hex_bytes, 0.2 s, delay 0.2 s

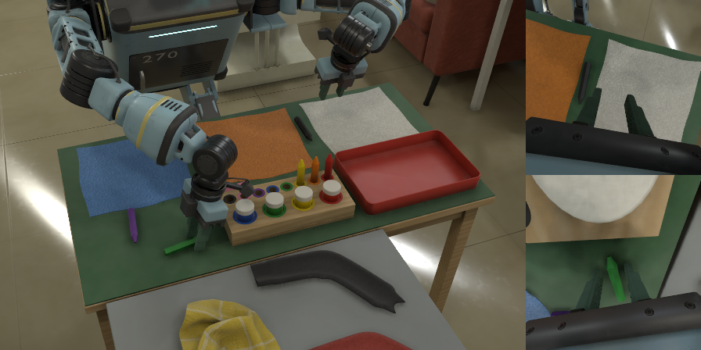R -129 957 872, -23 96 -13, 49 0 -87, 34. L 183 861 1277, -13 94 32, 94 1 35, 37. Base. Camera 1731, 1 67 75, 100 -1 0

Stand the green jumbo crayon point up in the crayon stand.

800800800800800800B7D800800800800800800AA7800800800
